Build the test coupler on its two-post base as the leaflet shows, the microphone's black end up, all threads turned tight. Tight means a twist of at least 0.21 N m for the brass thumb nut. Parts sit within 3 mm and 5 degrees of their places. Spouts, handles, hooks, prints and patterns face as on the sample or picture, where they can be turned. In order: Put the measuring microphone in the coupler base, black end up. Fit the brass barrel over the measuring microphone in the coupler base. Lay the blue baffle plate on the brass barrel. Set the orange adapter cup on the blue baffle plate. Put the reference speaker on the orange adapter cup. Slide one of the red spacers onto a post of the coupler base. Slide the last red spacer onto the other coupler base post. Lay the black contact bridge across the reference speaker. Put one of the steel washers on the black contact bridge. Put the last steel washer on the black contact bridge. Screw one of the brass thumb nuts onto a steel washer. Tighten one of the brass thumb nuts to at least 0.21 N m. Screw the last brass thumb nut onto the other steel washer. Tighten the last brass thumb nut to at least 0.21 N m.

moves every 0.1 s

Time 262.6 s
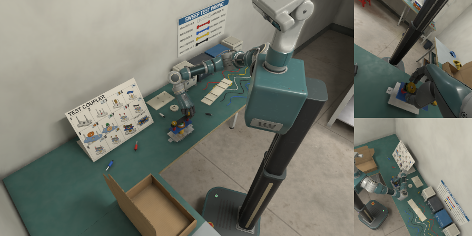C546 R517740499499600501560501420032t515523624i523569625m506570625r490541566l478539560e576676534

R501499499500501500500t500503500i500495500m501496500
Rt500503500i500495500m500496500
R501500500500501500500t500504500i500495500m500496500
R501499500500504500500t500504500i501500500m500496500
R500499499500509500500t500501500i500498500m500499500
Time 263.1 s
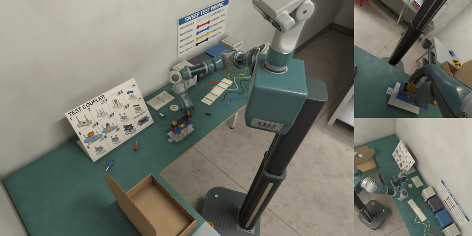C546 R518740499500600501557501418024t515527624i524565626m507566625r490541566l478539560e577676534

R500500499500524500500t501509498i499493498m499495498r500500499l501501498
R501500499500541500500t502515496i498490497m499492497r500500497e532493510
R502500499500551500500m500494497l501501497
R501500499500554500500t503516495i498490497m500493497r500500497
R501500499500554500500t504518495i498489497m500492497r500500497l500500498
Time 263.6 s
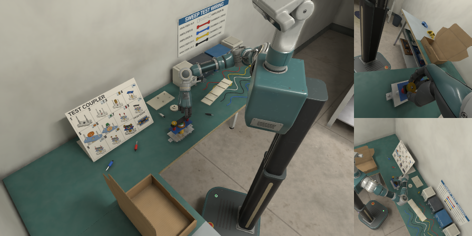C546 R518740500500600501490501401021t514529624i524564625m506565624r490541563l479540556e593673539

R500500499501554500500t504520493i498488496r500500497l500500498
R500500499501552500500t504519494m500491497r500500497l500500498
R501500498500548501500r500501497l500501498e532495498
R500500497500545501500l500501498e535518484
R500500497500546501500e538539467
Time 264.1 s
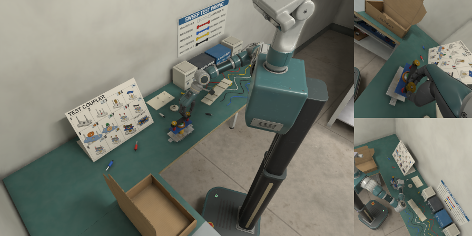C546 R518740499500600500416500446020t515529624i524564625m506564624r490541558l478541553e611670538

R500500498500548500500r500501498l500501498e534549454
R500500499501551500500
R499500500501553500500
R499500500501555500500
R499500500501555500500
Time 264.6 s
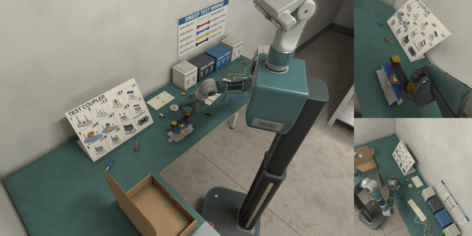C546 R518740499499600499406499535020t515528624i524563625m506564624r490542556l478542551e622698507

R499500500501555499500
R499499500500555499500
R499500499500554499500e458521456
R499500499501552499500e454513479
R499499500501547499500e456509479
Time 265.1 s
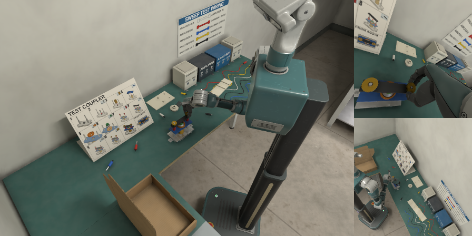C546 R518740499498600500476500597020t515527624i524563625m506563624r490542556l478542551e606713478

R499499499500538499500t503522493i498490497m500494498r499501499
R499499498500522499500
hold
hold
Rt503516496i499493498m500496498
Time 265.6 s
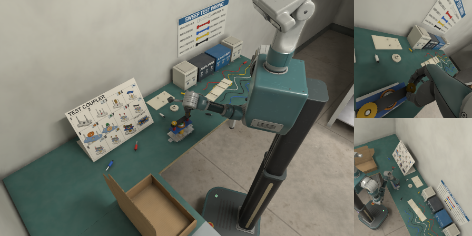C546 R518740499499600501512500599021t514527624i523562625m506563625r490543556l478542551e596714470

R499499499500498500500t501505499i500498499m500499499
R499499499500496500500t500499500i500501500m500501500
R499499499500490499500t500499500i500502500m500502500
R499500498500473499500t500499499i500503500m500502500e523496526
R500500498500455500500t500499499i500503500m500503500
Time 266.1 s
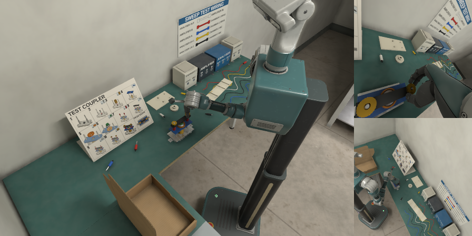C546 R517740500499600501494499600026t514524624i523564625m506565624r490543556l478542551e600714475

R502500498500446500500t500496499i500507500m500506500r500499502l500499501
R502499498500445500500t500495500i500508500m500508500r500498504l501498503e542474562
R500499497500445500500m500506501r500499503l501498505
R499500496499445500500t501499501r500499506l500500504
R500500496499444500500l500500502e515446575
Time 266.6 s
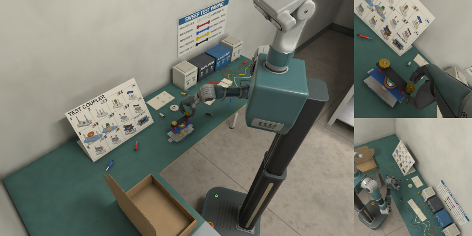C546 R518740500500600501414499551040t515518624i524573625m506573625r490541561l478540556e620699507

R500500497499444500500r500499505l500500502
R501500498499447500500t500501500r500500502
R501499498499449500500r500500502l500500502
R501499498499454500500
R500499500499458500500l501500501
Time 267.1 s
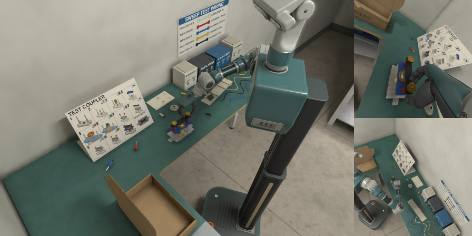C546 R518740499500600501408501461039t515519624i523573625m506574625r490540566l478540558e613671538

R500499500499460500500l501500501
R500498500499459500500
R501498498499457500500l500499501
R500499497499454501500
R500499498499450501500
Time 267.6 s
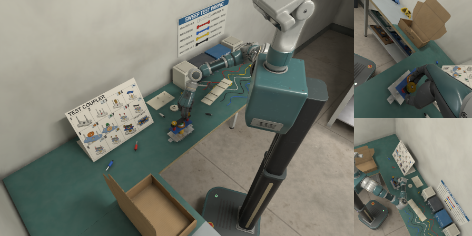C546 R518740500500600501460501408039t515519624i524573625m506574625r490540566l478539560e600670540

R500499499500447500500
R500499499500445500500
R500499499500448499500
R501499499501455499500e461501493
R501499499501469500500
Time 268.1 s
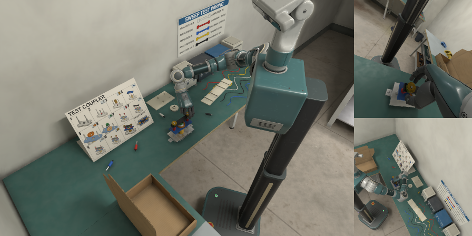C546 R518740499500600500549500413039t515519624i524573625m506574625r490540566l478539560e579676535

R501499500501485500500
hold
hold
hold
R500500498t500505500i500496500m500495500
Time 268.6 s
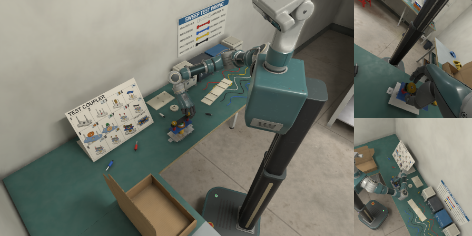C546 R518740500500600501560501420039t515519624i524573625m506574625r490540566l478539560e576675535

hold
Rt500505500i500496500m500495500
R501500498500501500500t500504500i500496500m500495500
Rt500504500i500496500m500495500
R500499499500502500500t500504500i500496500m500495500
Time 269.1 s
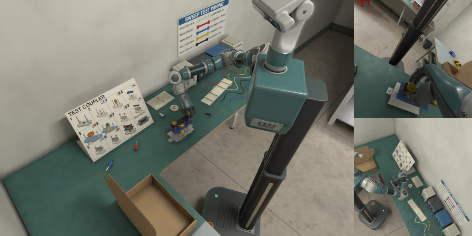C546 R518740499500600501559501420026t515526625i523567625m506566626r490540566l478539560e576675535

R500499499500505500500t500499500i500496501m500499500
R500499499500511500500i500499500
R501500499501527500500t500510498i500498499m500494498r500500499l501500499
R501500499501544500500t501519495i499493497m500490496r500500497l501500497
R501500499500553501500t502524492i498490497m499488495
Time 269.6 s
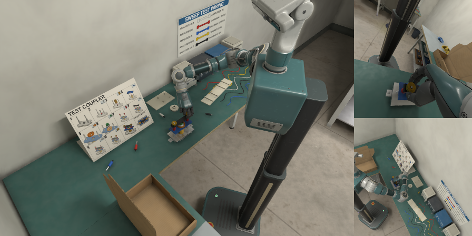C546 R517740499500600501525501403021t514528624i524565625m507564626r490540565l479539558e584674537

R501500498500555501500r500500497l501501497e545484512
R501500498500555500500t504522493i498490497m499488495r500500497l501501497
R501500498500554500500
R501500498500550501500r500500497l500500498
R501500498500546501500e531499496
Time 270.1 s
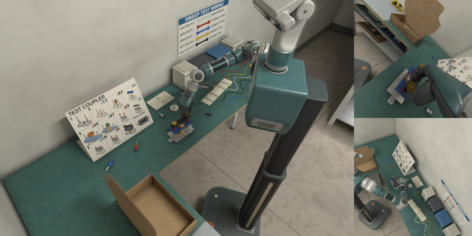C546 R518740500500600501435501424020t515529624i523565625m505564625r490540560l479540554e604666542

R500500497500544501500r500501497l500500498e535523481
R500500497500546501500e537542466
R500500497500548500500e534550455
R500500498501551500500t503523492r500501498l500501499
R499500499501554500500
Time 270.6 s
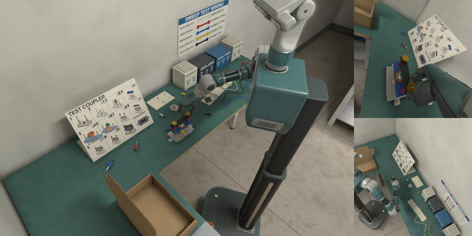C546 R518740499500600500400500498020t514528624i523564625m505563625r490541557l479540552e621686524

R499499499501556501500
R499499499501556500500r499502499l500501499
R499500500501555500500
R499499500501555500500
R499499499500555499500e457522448
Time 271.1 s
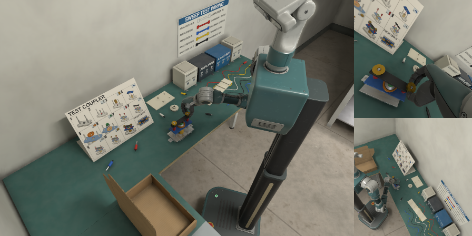C546 R518740499498600500444499583020t515528624i523564625m505563625r490543556l478542551e614710484

R499499499500553499500e453514463
R498499499501547499500
R499499499501537499500
R499499498500520500500
hold
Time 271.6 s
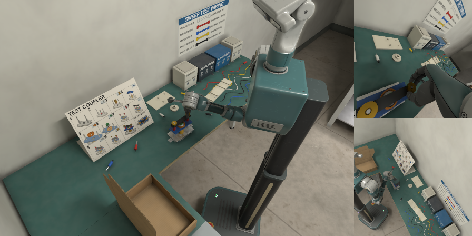C546 R518741499499600500513500599020t514529624i523564625m505563625r490543556l478542551e596715467

R499499499
hold
Rt503515496i499494499m500493498
Rt501504499i500499499m500498499
R499499499500498499500t500499500i500501500m500501500
R499499499500495499500t500499500i500501500m500501500
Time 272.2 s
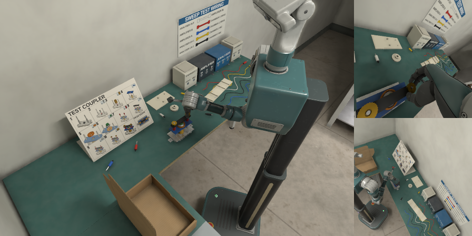C546 R518740499499600500512500599024t513526624i523565625m505565625r490543556l478542551e595715467

R499499499501487500500t500499500i500502500m500502500
R500500499501470500500t500498500i500503500m500502500e529496529
R501500499500454500500t501494499i500507500m500508499r500499502l500499501
R502500499500446500500t501493500m501508500r501496503l501497503e547483557
R502499498500445500500t502495500i500505500r500499505l501498505
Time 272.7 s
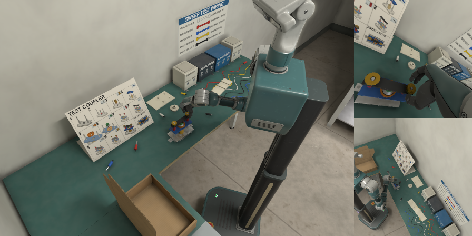C546 R517740500500600501446499584038t514519624i523572625m506573625r490540558l478539553e610711484

R501500497500445500500t501499500r500499504e535466570
R500500497499445500500r500501505
R500500498499445500500t500501500l500501503
R501499498499445500500r500500503
R501499498499446500500r500500502l500500502
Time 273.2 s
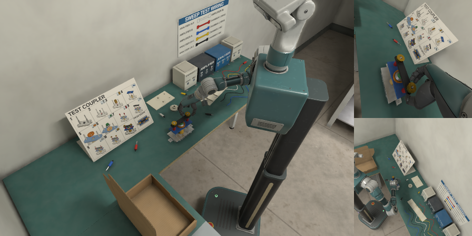C546 R518741499500600501400500500039t515519624i523573625m506574625r490541564l478540558e621688521

R500499498499448500500
R500499500499454501500r500499501l500500501
R500499501499459501500r500499501l501500501
R501499500499461500500
R501499499500459500500
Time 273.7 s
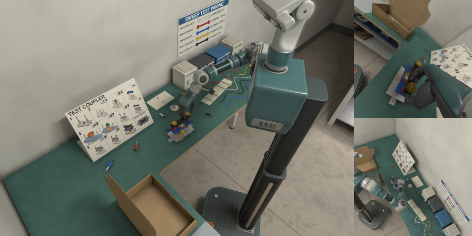C546 R518741500500600501430501429039t515520624i523573625m506574625r490540566l479540559e608668540

R500499498499456500500
R500499498499452500500
R500499498499448500500
R500499499500446500500
R500499499500445500500
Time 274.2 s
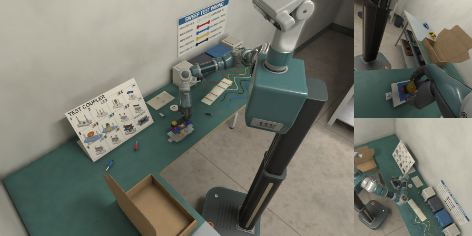C546 R517741499499600501513501401039t515520624i523574625m506574625r490540566l479540559e590675537

R501499499500450500500e457503492
R501499499501458500500
R501499500501474500500
R501500499501489499500
hold
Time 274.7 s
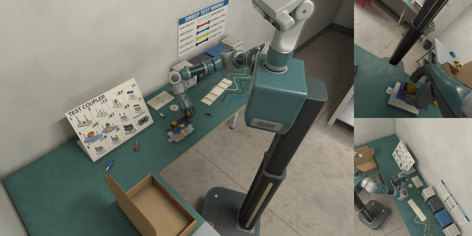C546 R517740499500600501560501420039t515520624i523574625m506574625r490540566l479540559e576676534

hold
Rt500501500m500498500
Rt500505500i500497500m500495500
R501499499500501501500m500495500
Rt500504500i500496500m500495500
R501499499500501500500t500503500i500497500m500495500
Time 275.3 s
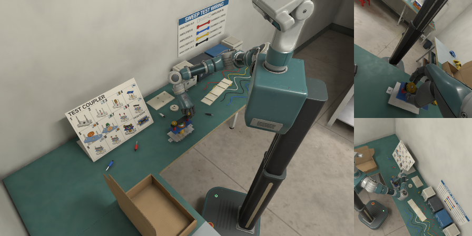C546 R518740499499600501559501420030t515524624i523570625m506569625r490540566l479540559e576676534

R500499499500502500500t500503500i501497500m500495500
R500499499500505500500t500503500i501497501m500495500
R501500499500511500500t500504500i500497500m500499499
R501500498500528500500t500501500i500496500
R501500498500544500500t500499500i500495500m500500499
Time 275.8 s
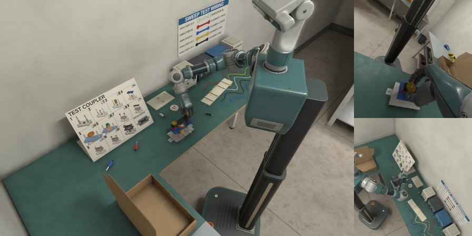C546 R517740499500600501541501409024t515527624i524566625m506566625r490540566l479540559e581676536

R502500499500553500500t500506498i499498499m500497499e544488513
R501500499500555500500t502520494i498493497m500491497r500501498l500500498
R500500499500556501500t504531488i498488495m499485494r500500497
R500500499501555501500t504532487i498486495m499483493r500500497l500500497
R500499498500551500500r500500497e533487503
